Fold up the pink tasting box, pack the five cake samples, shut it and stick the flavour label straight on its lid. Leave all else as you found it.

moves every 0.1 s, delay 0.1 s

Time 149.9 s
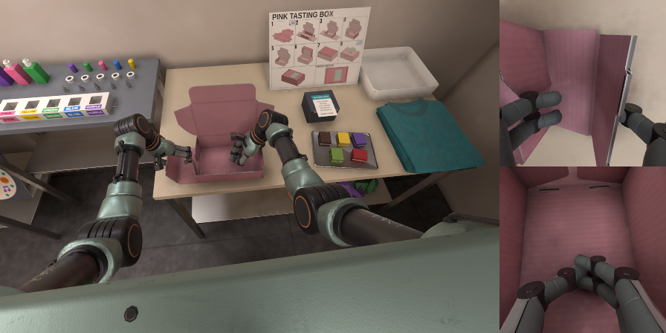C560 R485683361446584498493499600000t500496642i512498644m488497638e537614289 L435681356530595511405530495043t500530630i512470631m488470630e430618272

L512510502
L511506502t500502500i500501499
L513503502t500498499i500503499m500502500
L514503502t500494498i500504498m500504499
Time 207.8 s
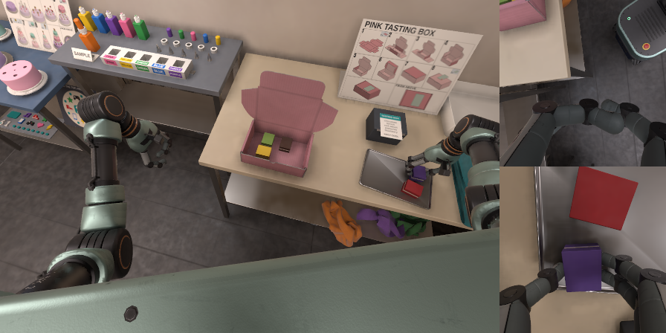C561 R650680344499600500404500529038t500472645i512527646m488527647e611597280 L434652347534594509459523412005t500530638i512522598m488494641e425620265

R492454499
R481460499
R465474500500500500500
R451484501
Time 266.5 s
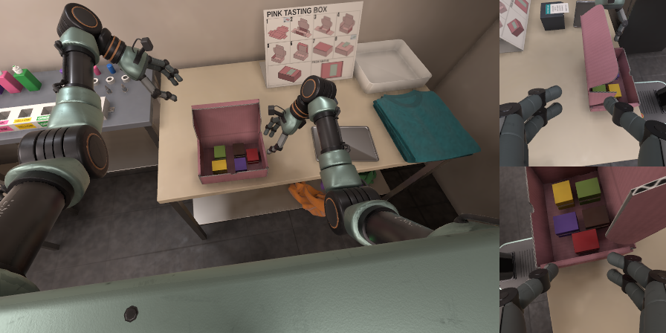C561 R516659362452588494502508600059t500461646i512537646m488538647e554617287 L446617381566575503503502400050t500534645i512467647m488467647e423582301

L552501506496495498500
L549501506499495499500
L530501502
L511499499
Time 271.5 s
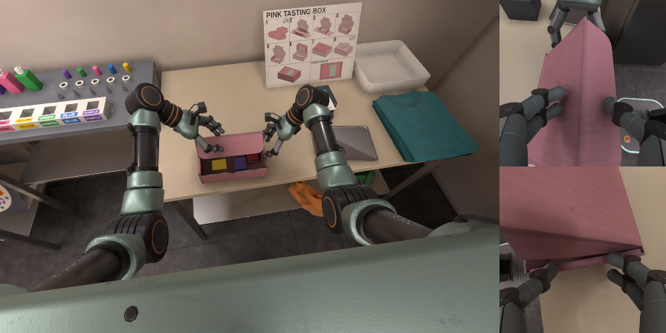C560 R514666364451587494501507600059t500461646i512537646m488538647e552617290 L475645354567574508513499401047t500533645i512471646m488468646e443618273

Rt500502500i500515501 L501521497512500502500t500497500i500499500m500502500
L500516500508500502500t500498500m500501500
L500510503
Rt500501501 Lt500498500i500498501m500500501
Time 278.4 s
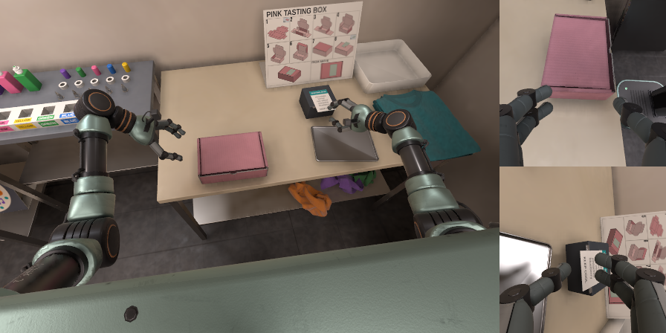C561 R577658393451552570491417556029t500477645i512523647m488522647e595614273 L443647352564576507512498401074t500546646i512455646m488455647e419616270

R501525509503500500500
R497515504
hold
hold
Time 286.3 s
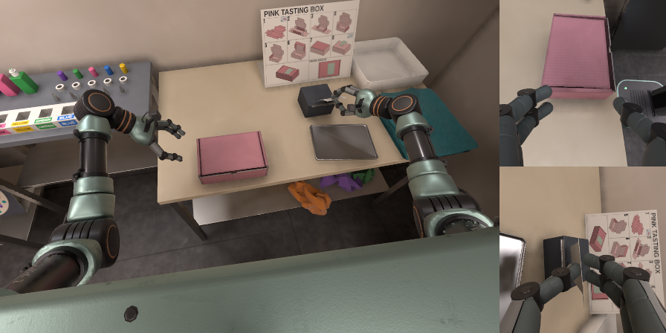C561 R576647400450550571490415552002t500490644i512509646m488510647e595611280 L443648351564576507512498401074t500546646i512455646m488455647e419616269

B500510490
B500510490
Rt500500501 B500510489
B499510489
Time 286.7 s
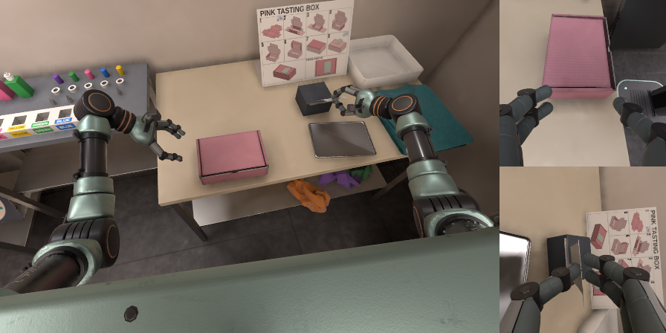C561 R576647400450550571490415552003t500490644i512509646m488510647e595611280 L443648351564576507512498401074t500546646i512455646m488455647e419616270

B499511488
B499511489
B500510489
B500509490
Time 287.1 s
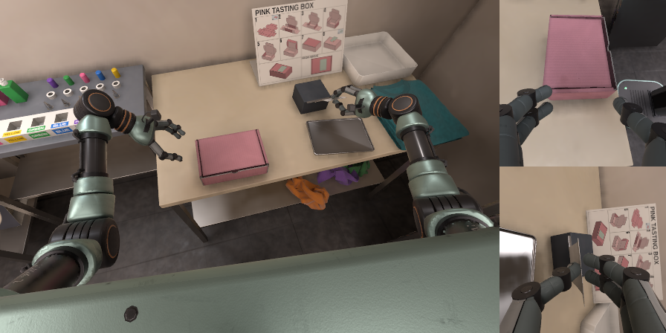C561 R576647400450550571490415552003t500490645i512509646m488510647e595611280 L443647351564576507512498401074t500546646i512455646m488455647e419616270

B500509491
B499508492
B499507493
B500506494
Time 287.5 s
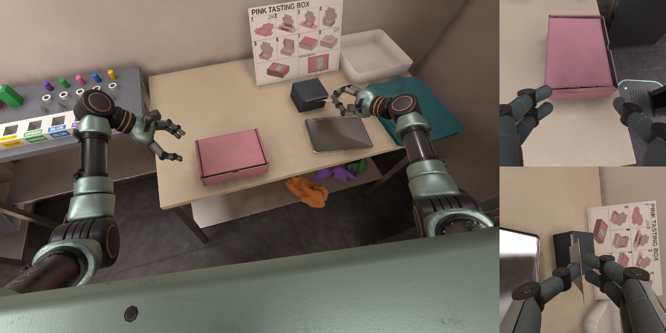C561 R576647400450550571490415552003t500490645i512509646m488510647e595611280 L443648351564576507512498401074t500546646i512455646m488455647e419616269

B500504495
B500503497
hold
B500501499
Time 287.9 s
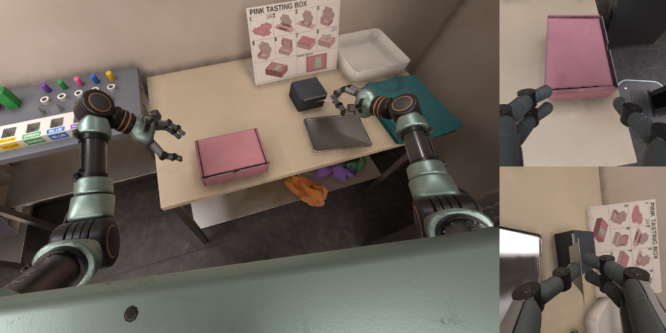C561 R576647400450550571490415552003t500490645i512509646m488510647e595611280 L443648351564576507512498401074t500546646i512455646m488455647e419616270

B500501498
B500503497
Rt500500499 B500504496
B500506494
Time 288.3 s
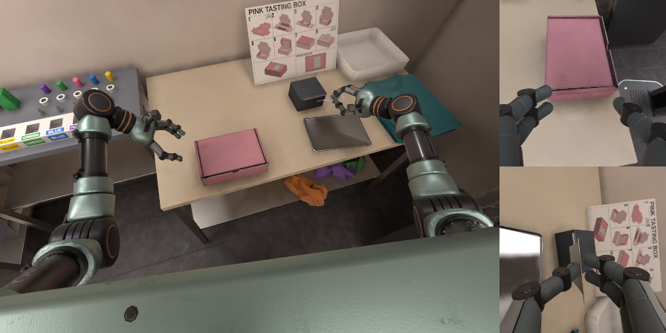C561 R576647400450549571490415552003t500490645i512509646m488510647e595611280 L442647351564577507512498401074t500546646i512455646m488455647e419616270

B499507492
B499509491
B499509491
B500510490
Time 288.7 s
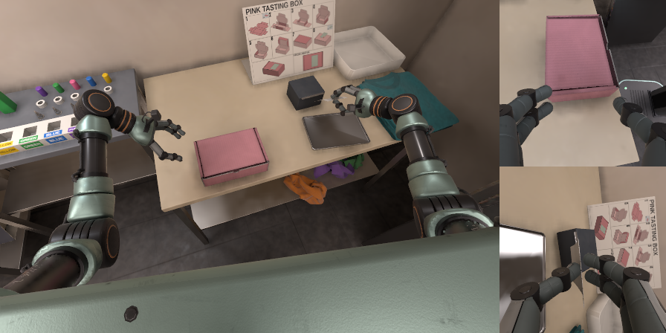C561 R576647400450550571490415552003t500490644i512509646m488510647e595611280 L443647351564576507512498401074t500546646i512455646m488455647e419616269

B500510489
Rt500500501 B500511489
B499510489
B499510489
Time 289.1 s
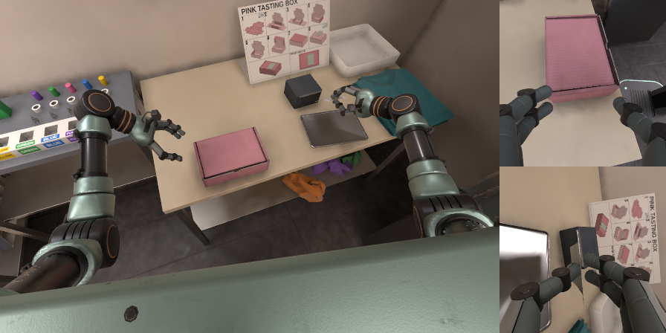C561 R576647400450550571490415552003t500490644i512509646m488510647e595611280 L443648351564576507512498401074t500546646i512455646m488455647e419616269

B499510489
B500510489
B500510490
B500509491
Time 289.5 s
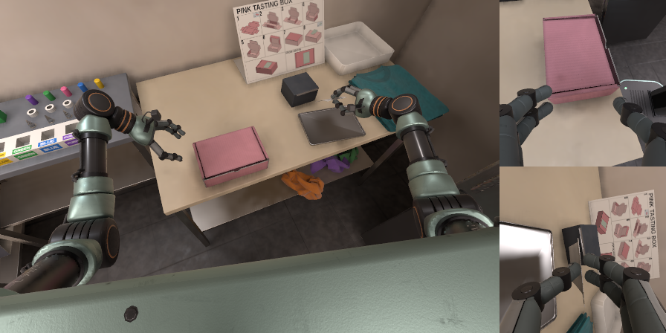C561 R576647400450550571490415552003t500490645i512509646m488510647e595611280 L443647351564576507512498401074t500546646i512455646m488455647e419616270

B499507493
B499506494
B500505495
B500504496
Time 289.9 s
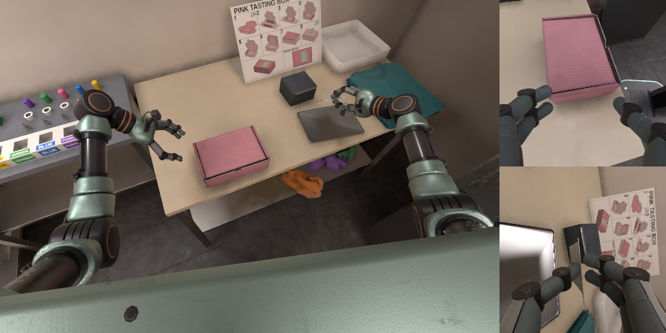C561 R576647400450550571490415552003t500490645i512509646m488510647e595611280 L443647351564576507512498401074t500546646i512455646m488455647e419616270

hold
B500501499
B500501499
B500502497
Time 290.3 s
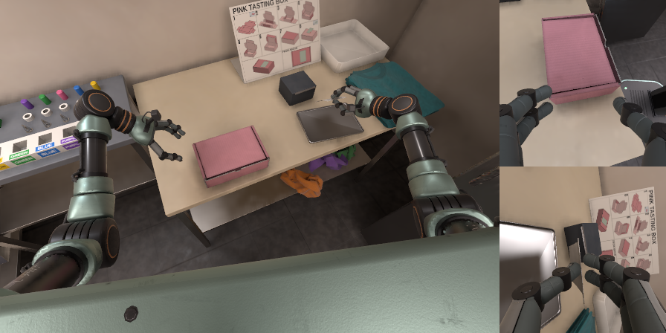C561 R576647400450550571490415552003t500490645i512509646m488510647e595611280 L443648351564576507512498401074t500546646i512455646m488455647e419616270

Rt500500499 B500504496
B500505494
B499507493
B499508492
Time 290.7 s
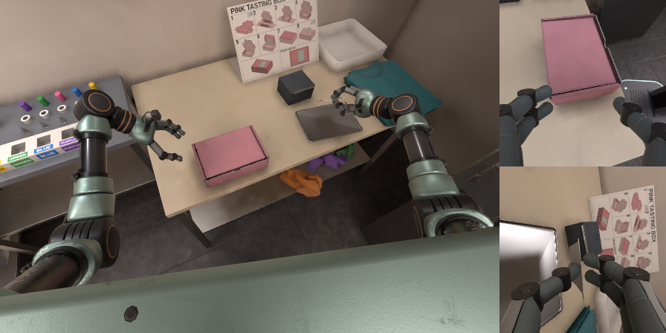C561 R576647400450550571490415552003t500490644i512509646m488510647e595611280 L443647351564576507512498401074t500546646i512455646m488455647e419616269

B500509491
B500509490
B499510489
Rt500500501 B499511489
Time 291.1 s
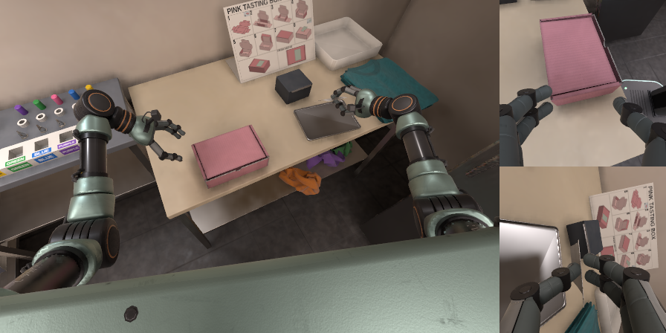C561 R576647400450550571490415552003t500490644i512509646m488510647e595611280 L443648351564576507512498401074t500546646i512455646m488455647e419616269

B500511489
B500510489
B499510489
B499510489
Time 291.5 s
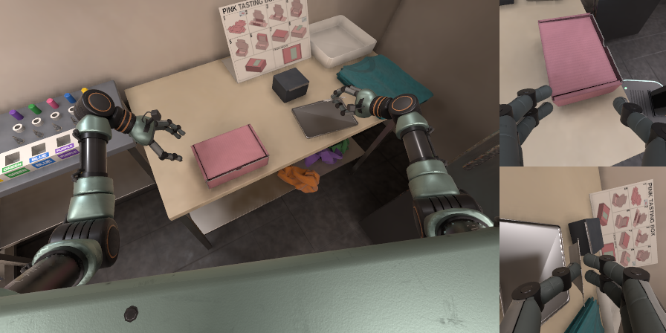C561 R577647400450550571490415552003t500490645i512509646m488510647e595611280 L443648351564576507512498401074t500546646i512455646m488455647e420616269

B500509490
B500509491
B500508493
B499506494
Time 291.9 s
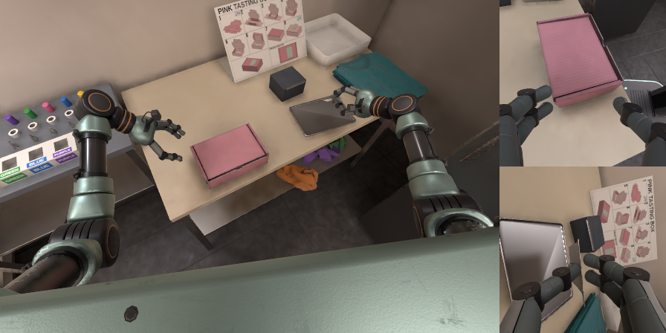C561 R576647400450550571490415552003t500490645i512509646m488510647e595611280 L443647351564576507512498401074t500546646i512455646m488455647e419616270

B499505495
B500504496
hold
B500500499
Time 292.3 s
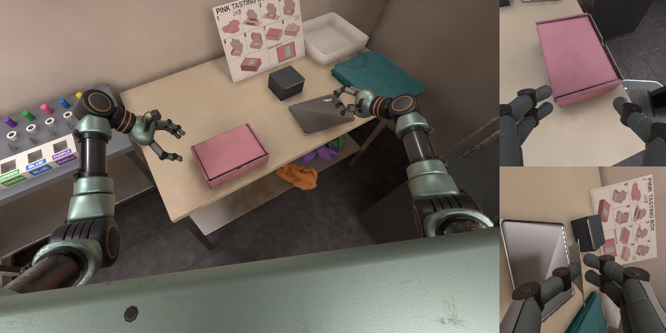C561 R576647400450549571490415552003t500490645i512509646m488510647e595611280 L443647351564576507512498401074t500546646i512455646m488455647e419616270

Rt500501499 B500501498
B500502497
B500504496
B499505495
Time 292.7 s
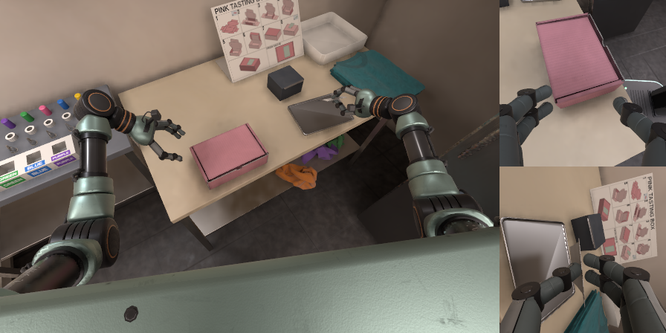C561 R576647400450550571490415552002t500490644i512509646m488510647e595611280 L443647351564577507512498401074t500546646i512455646m488455647e419616269

B499507493
B499508492
B500509491
B500510490
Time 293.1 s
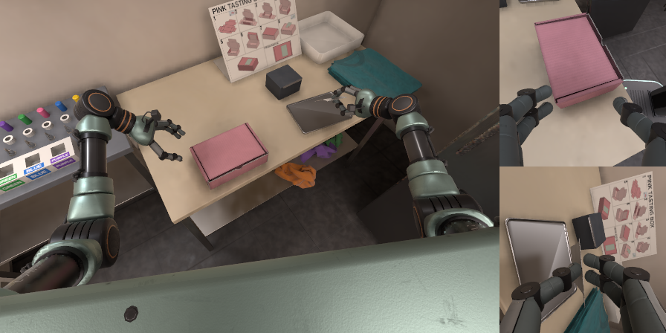C561 R576647400450550571490415552002t500491644i512509646m488510647e595611280 L443647351564576507512498401074t500546646i512455646m488455647e419616270

Rt500499501 B500510489
B499510489
B499511489
B499511489
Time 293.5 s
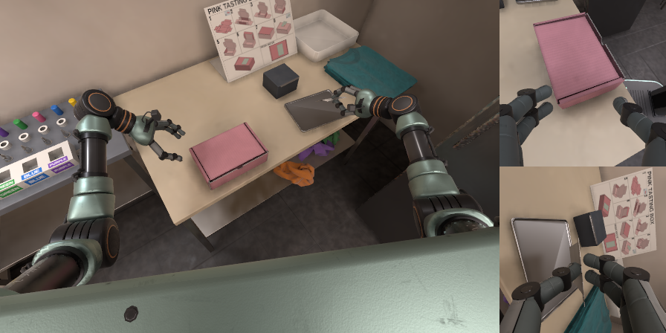C561 R576647400450550571490415552003t500490645i512509646m488510647e595611280 L443648351564576507512498401074t500546646i512455646m488455647e419616269

B500511489
B500510489
B500509490
B499508491
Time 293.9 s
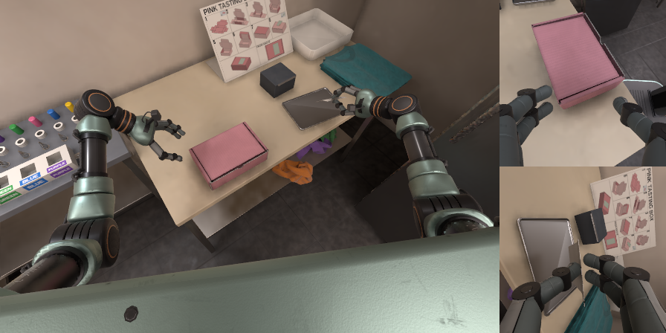C561 R577647400450550571490415552003t500490645i512509646m488510647e595611280 L443648351564576507512498401074t500546646i512455646m488455647e419616269

Rt500500499 B499507492
B500507493
B500505495
B500504496
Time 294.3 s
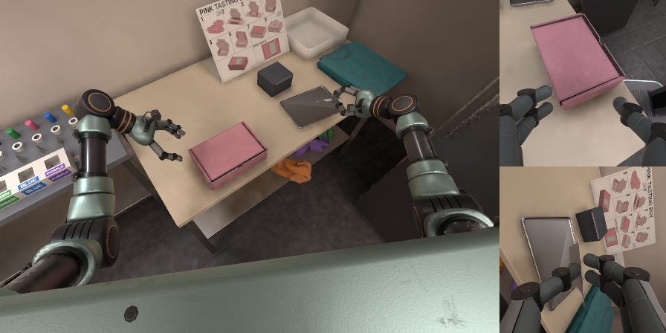C561 R576647400450549571490415552003t500490644i512509646m488510647e595611280 L443647351564576507512498401074t500546646i512455646m488455647e419616270

Rt500501500
hold
B500501499
B500502498
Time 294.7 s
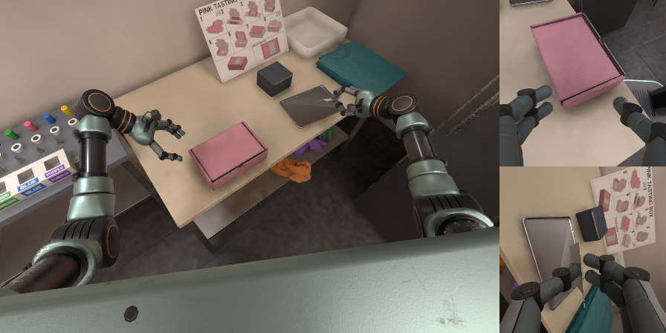C561 R577647400450550571490415552002t500490644i512509646m488510647e595611280 L443648351564576507512498401074t500546646i512455646m488455647e419616270

B500504496
B499505495
B499507493
B500508492
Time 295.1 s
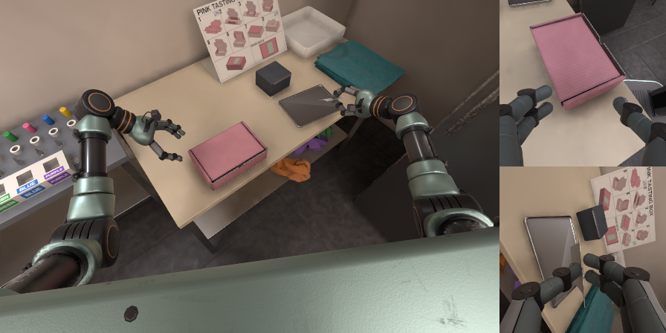C561 R576647400450550571490415552002t500491644i512509646m488510647e595611280 L443648351564576507512498401074t500546646i512455646m488455647e419616269

Rt500499501 B500509491
B499509490
B499510489
B500511489
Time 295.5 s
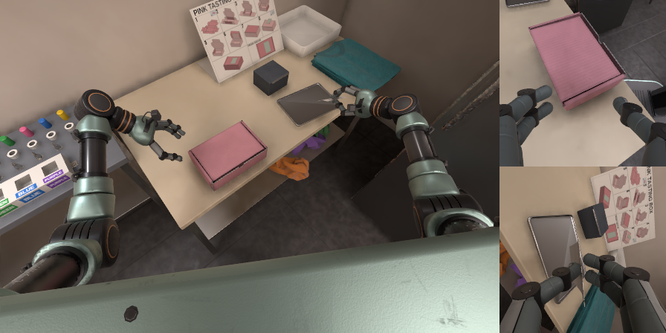C561 R577647400450550571490415552003t500490645i512509646m488510647e595611280 L443648351564576507512498401074t500546646i512455646m488455647e419616269

B500511489
B499510489
B499510489
B500510489
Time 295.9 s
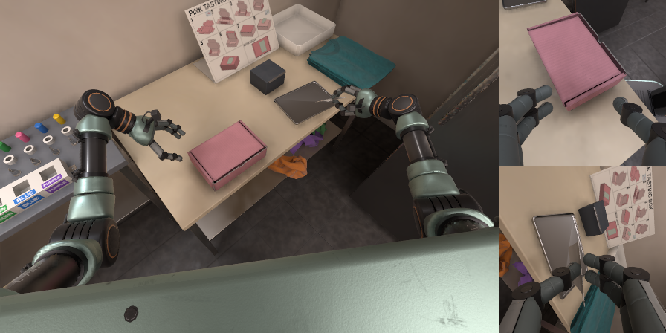C561 R577647400450550571490415552003t500489645i512509646m488510647e595611280 L443648351564576507512498401074t500546646i512455646m488455647e420616269

B500510490
Rt500501499 B499509491
B499508492
B500507493
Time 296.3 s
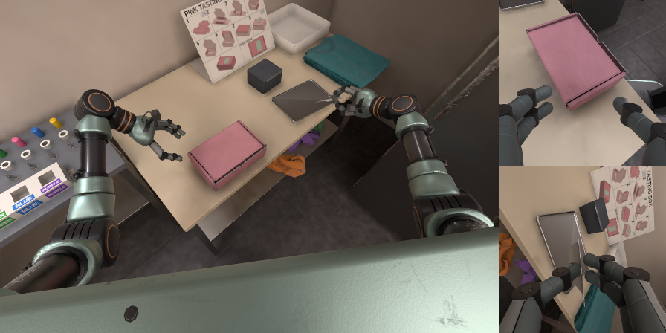C561 R577647400450550571490415552002t500490644i512509646m488510647e595611280 L443648351564576507512498401074t500546646i512455646m488455647e419616269

B500506494
B500504495
hold
B500501498
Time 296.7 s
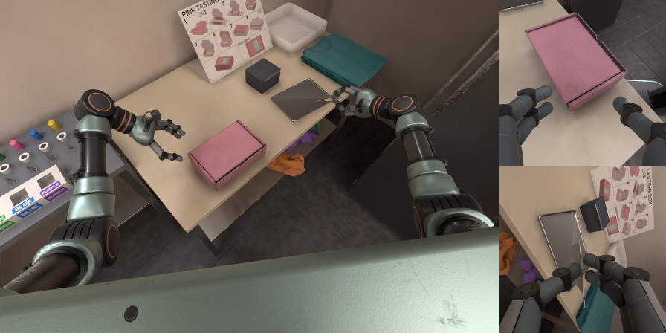C561 R577647400450550571490415552002t500490644i512509646m488510647e595611280 L443648351564576507512498401074t500546646i512455646m488455647e419616270

B500503497
B499506494
B499507494
Rt500499501
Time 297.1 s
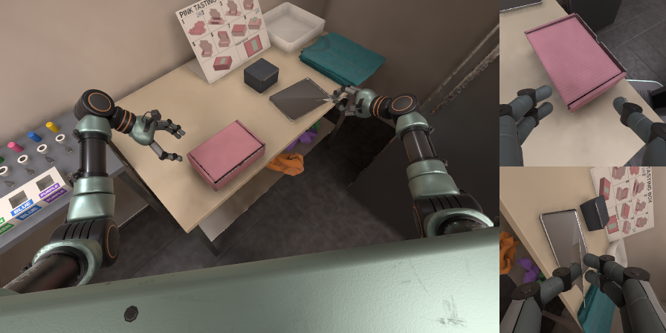C561 R576647400450550571490415552002t500490644i512509646m488510647e595611280 L442647351564577507512498401074t500546646i512455646m488455647e419616269

hold
hold
hold
hold
